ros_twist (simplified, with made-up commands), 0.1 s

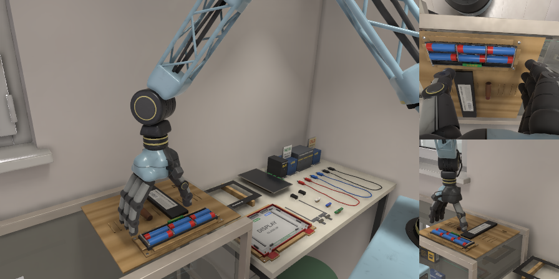R 635 172 64, -1 0 -100, 14 99 0, 148, tips 0 -87 177, 30 84 179, 0 84 179, -30 84 179. Camera 106 544 465, 65 -69 -31, -73 -69 1

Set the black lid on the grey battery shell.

twist: {linear: {x: 0.173, y: -0.145, z: 0.010}, angular: {x: 0.00, y: 0.00, z: 0.00}}
gripper: {position: 0.130}
thumb: {thumb_x: 0.000, thumb_y: 0.031, thumb_z: -0.008}
index: {index_x: 0.000, index_y: -0.037, index_z: -0.006}
middle: {middle_x: 0.000, middle_y: -0.041, middle_z: -0.010}
ring: {ring_x: 0.000, ring_y: -0.037, ring_z: -0.006}
